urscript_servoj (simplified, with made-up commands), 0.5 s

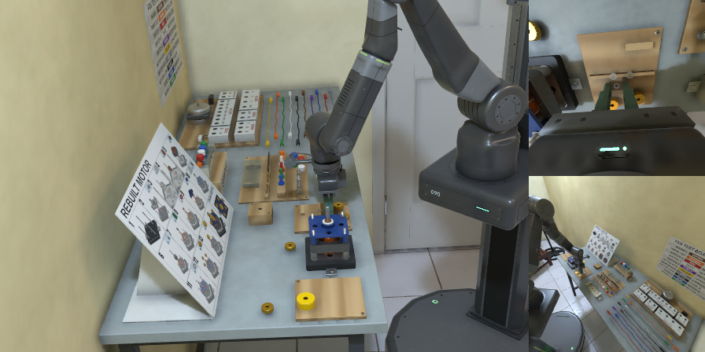R joints 25 46 105 0 30 21, 403 -229 25, 0 0 -100, -72 -69 0, 20. Torso joints 492. Base. Camera 1355 616 826, -58 -66 -47, -71 70 -9
servoj([0.4299, 0.8025, 1.8264, 0.0034, 0.5166, 0.3718])
rq_move(208)
set_torso([0.492])
set_base([0.000, 0.000, 0.0000])

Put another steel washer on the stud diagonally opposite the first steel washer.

servoj([0.4305, 0.8179, 1.8287, 0.0063, 0.4904, 0.3774])
rq_move(238)
set_base([0.000, 0.000, 0.0001])
